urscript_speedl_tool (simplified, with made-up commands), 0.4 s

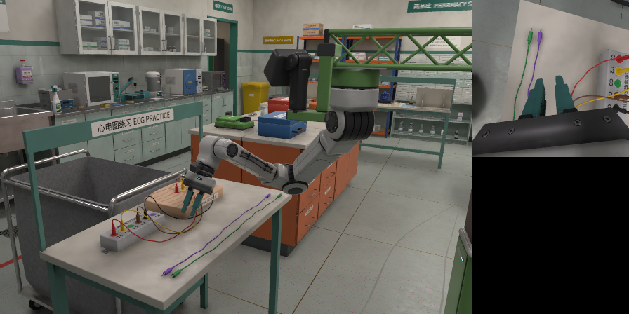R -146 486 1112, -33 85 -40, -94 -27 20, 20. Base. Camera 625, 0 26 96, 100 -1 0

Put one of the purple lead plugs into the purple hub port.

speedl(in_tool([0.094, -0.040, 0.180, 0.06, 0.64, 0.70]), a=5)
rq_move(200)
set_base([0.000, 0.000, 0.000])
